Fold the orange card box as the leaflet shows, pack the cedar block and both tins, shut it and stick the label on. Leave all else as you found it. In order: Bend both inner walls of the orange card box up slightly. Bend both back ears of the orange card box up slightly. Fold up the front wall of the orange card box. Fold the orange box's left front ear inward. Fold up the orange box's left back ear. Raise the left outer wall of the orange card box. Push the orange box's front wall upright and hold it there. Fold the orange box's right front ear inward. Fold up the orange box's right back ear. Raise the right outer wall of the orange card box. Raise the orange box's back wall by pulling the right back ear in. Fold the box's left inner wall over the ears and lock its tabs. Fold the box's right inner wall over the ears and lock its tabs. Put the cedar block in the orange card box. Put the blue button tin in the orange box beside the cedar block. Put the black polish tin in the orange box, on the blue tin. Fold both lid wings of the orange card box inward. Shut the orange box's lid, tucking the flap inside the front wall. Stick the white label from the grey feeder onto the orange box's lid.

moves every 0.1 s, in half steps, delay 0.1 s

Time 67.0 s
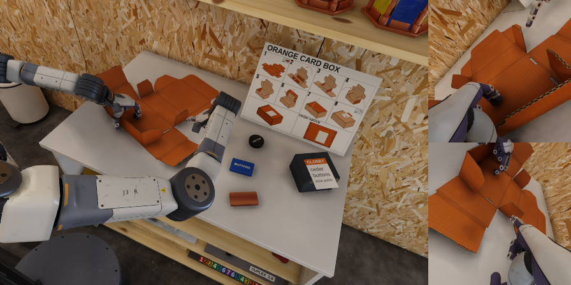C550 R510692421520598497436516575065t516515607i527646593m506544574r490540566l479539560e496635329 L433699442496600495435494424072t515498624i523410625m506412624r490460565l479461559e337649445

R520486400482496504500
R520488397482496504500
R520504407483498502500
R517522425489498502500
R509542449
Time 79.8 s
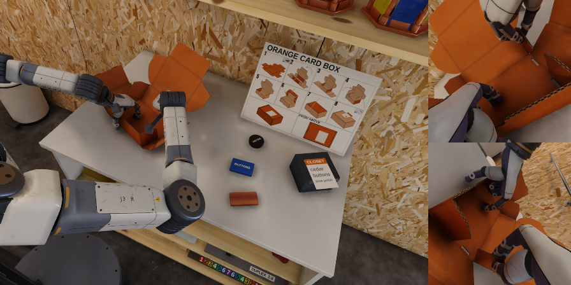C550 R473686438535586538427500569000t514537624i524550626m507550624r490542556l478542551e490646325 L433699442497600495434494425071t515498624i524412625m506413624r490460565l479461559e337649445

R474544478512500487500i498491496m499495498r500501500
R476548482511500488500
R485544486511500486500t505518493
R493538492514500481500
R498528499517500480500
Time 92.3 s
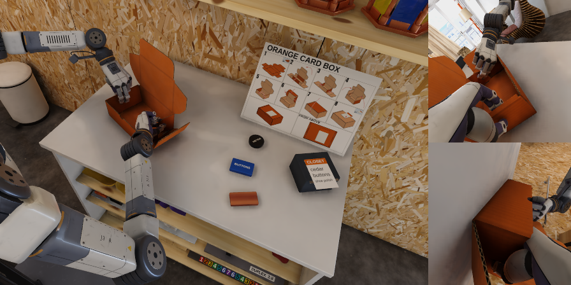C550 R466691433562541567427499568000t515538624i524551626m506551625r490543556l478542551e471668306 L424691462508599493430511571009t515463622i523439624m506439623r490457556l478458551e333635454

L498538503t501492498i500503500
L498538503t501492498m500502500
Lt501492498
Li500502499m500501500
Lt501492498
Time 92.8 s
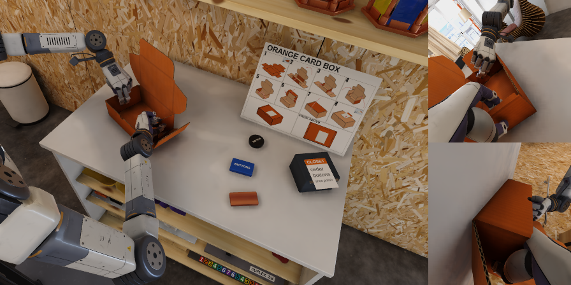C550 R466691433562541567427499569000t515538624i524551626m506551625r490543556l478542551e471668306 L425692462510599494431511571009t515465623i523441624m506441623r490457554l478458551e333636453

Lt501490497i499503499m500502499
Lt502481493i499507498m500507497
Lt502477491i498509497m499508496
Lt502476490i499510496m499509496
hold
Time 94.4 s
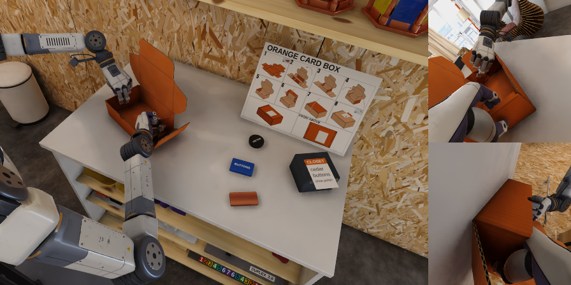C550 R466691433563541567427499569000t515538624i524551626m507551625r490543556l478542551e471668306 L425692462511599496431510572004t516464623i523444623m506445623r490456555l478458551e333636453

Li499504498
Lm499503498
hold
hold
Lt501482494
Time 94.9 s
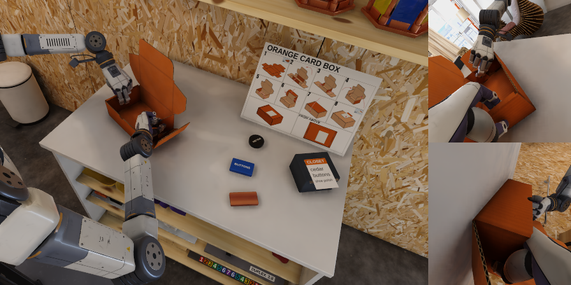C550 R466691433563541566428499569000t515538624i524551626m507551625r490543556l478542551e471668306 L425693462511599497432510572005t516464623i523445623m506445622r490456555l478458551e333636453

hold
hold
hold
hold
hold
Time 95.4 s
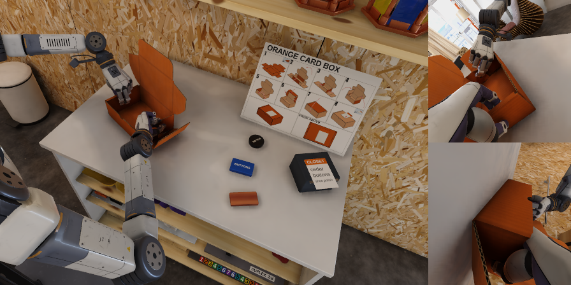C550 R466691433563541566428499569000t516538624i524551626m507551625r490543556l478542551e471668306 L425693462510599496432510572005t516465623i523445623m505445622r490456555l478458551e333636453

Rt503508497i499495498m499496498 L495544504
R505514506t499500500i500499500m500499500 L493538502
R506510505t500498500i500502500m500502500 L493530502
R503502502498500499500t500496500i500505500m500504500 L493524502491496506500
R496482495491502508500t500490500i499513499m501515501r500499502l500499501 L493516502
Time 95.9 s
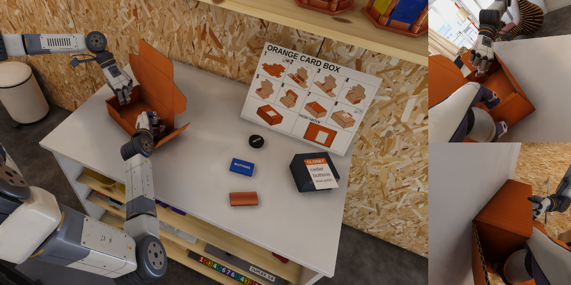C550 R466691433562542566427500569003t515535624i524554626m507553625r490543556l478542551e472667306 L425693462509599495431510572005t515464623i523444623m505444622r490456556l478458551e333636453

R490462487482502517500t500482500i500517500m500515499r500500504l501497503 L496510502
R484450481477502520500t500487500i500513499m499515499r500499504l501498505
R484448478475502523500t500495500i500508500r500497504
R489446474474502531500r500498504l500500502 L498510499t502482493i499507498m500506498
R497446475471500538500r500499505l500500502
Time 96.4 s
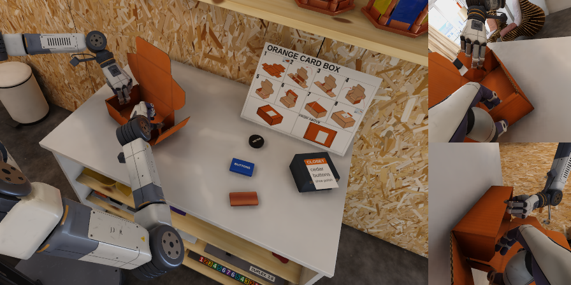C550 R463680428555562556429499570036t515521624i523571625m506572625r490541561l479539556e481660309 L424693463509599494430510571005t515463623i523443623m505443623r490457555l478458551e333636453

R508442473468498546500r500501503
R516442472469496551500r500500502l501500502 Lm500506497
R527446468469494554500r500500501
R538454463472494554500l500500502
R559466455477492553500
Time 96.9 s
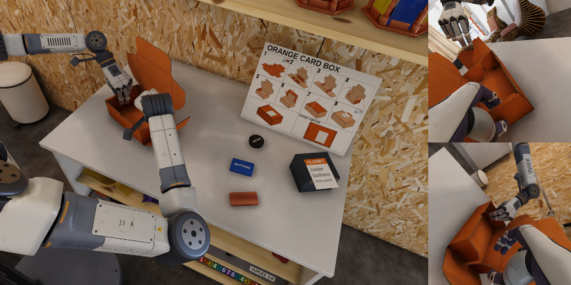C550 R465666419519592535429488569036t515522624i523572626m506572625r490540566l479539558e494646311 L424693463509599494430511571005t515463623i523444624m506444623r490457555l478458551e333636453

R578478446481492551500
R586490442489492547500
R582504442499492542500
R572524442509494534500
R562540444517498528500
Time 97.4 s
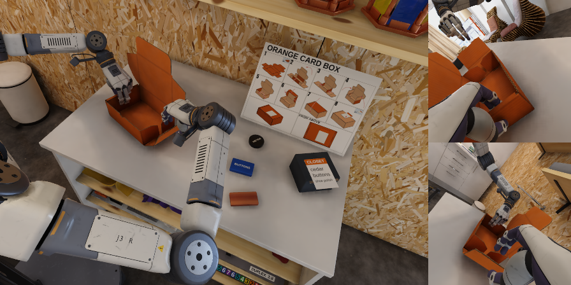C550 R483663403477594527433465566036t515522624i523572626m506572625r490540566l478539559e498640300 L424693463509599494430511571005t515463623i523444624m506444623r490457555l478458551e333636453

R545558457521500526500
R528572476523500525500
R512582491523500522500 L497510500
R502582501522500521500
R489570512515500516500
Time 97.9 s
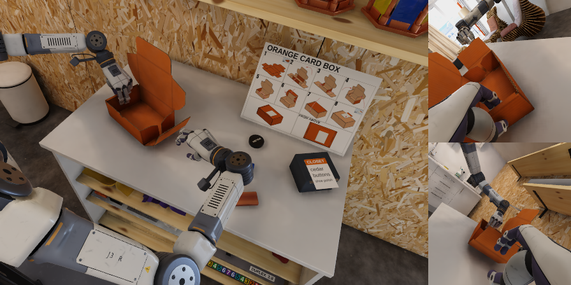C550 R491679396456578544445438555036t515522624i523572626m506572625r490540566l478539559e490651293 L424693463509599494430511571005t515463623i523444624m506444623r490457555l478458551e333636453

R482556521508500509500
R476550525505500504500
R476546525503500502500
R485528516
R495510506502500501500
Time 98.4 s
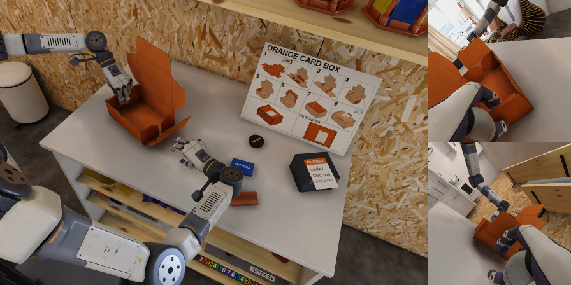C550 R485693401450571550450430550036t515522624i523572626m506572625r490540566l478539559e482660301 L424693463509599494430511571005t515463623i523444624m506444623r490457555l478458551e333636453

hold
Lt503482493i499508497
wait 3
R500500500
hold
R500500500
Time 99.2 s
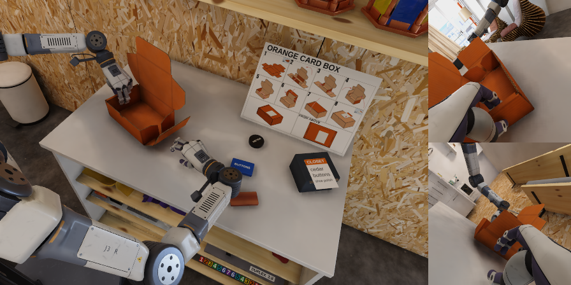C550 R485693401450571550450429550036t515522624i523572626m506572625r490540566l478539559e481660302 L424693463509599494430511571005t515463623i523444624m506444623r490457555l478458551e333636453

hold
hold
R491496518495498496500 L500510497501498506500
R483488535492496494500 L501510496506498509500
R478478539493496492500 L501510496506500512500
R479472532495498494500e514488505 L501510496504500511500
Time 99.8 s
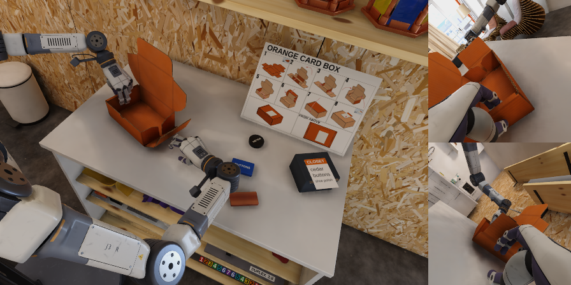C550 R483692405451573548448432551036t515522624i523572626m506572625r490540566l478539559e482660304 L425693462506600496430507571005t515463623i523444624m506444623r490457555l478458551e333636453

R475468526495500496500 Le506494505
R473468525497500498500
R470472530498500499500m500500501
R469476531
R467482533
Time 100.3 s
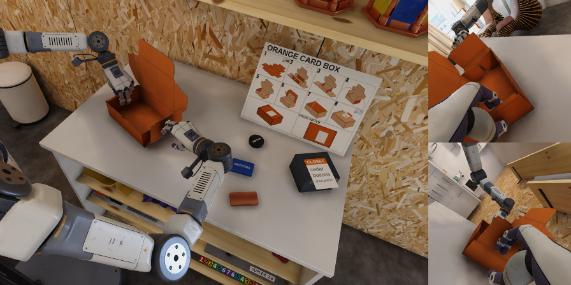C550 R476684412454577545445436553035t515522624i523572626m506572625r490540566l478539559e484658306 L425693462502600499429502571005t515463623i523444624m506444623r490457555l478458551e334634454

R466486535
R465490536
R466494535
R465502533496500495500
R469508531492500491500
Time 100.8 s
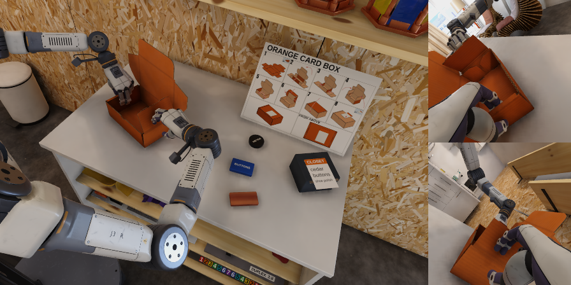C550 R467680421453576545445436553035t515522624i523571625m506572626r490540566l478539559e482659312 L425693462503600499429502571005t515463623i523444624m506444623r490457555l478458551e334634454

R471512528483500482500i501503500m500501500
R476518525477500475500
R482518517473500472500e528466526
R490516510474500475500m500503501e526466525
R495514506475500476500i500499500e521468526
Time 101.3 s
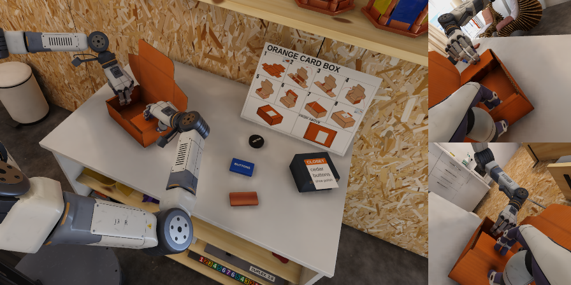C550 R461684427470591529434458563036t515522624i524573625m506572625r490540566l478539559e487652320 L425693462503600499429502571005t515463623i523444624m506444623r490457555l478458551e334634454

R495514506477500475500
R494516508475500473500
R495518506475500473500 Lt503482494m500506497
R499514504485502484500m500499501
R500506503495500494500
